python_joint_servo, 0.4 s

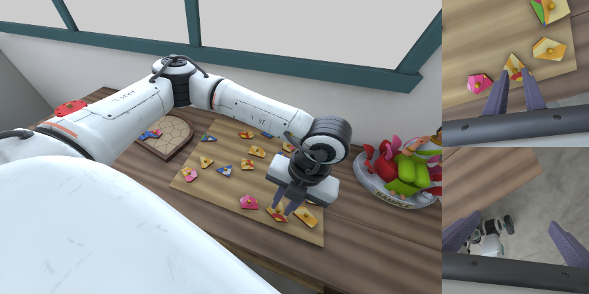R joints -3 106 14 126 -70 89 -116, 320 -366 184, 0 0 -100, -42 -91 0, 128. L joints 88 18 -94 105 -93 86 91, 382 18 55, 0 0 -100, 6 -100 0, 24. Torso joints 326. Base. Head 36 47. Camera 135 46 495, 55 40 -73, 58 -81 0
right.servo_j([-0.047, 1.856, 0.244, 2.203, -1.228, 1.555, -2.033])
right.gripper.move(0.128)
left.servo_j([1.529, 0.308, -1.644, 1.839, -1.631, 1.501, 1.593])
left.gripper.move(0.024)
torso.move(0.326)
base.move(0.000, 0.000, 0.000)
head.move(0.621, 0.821)

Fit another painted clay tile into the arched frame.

left.servo_j([1.512, 0.308, -1.658, 1.836, -1.653, 1.484, 1.594])
head.move(0.619, 0.821)
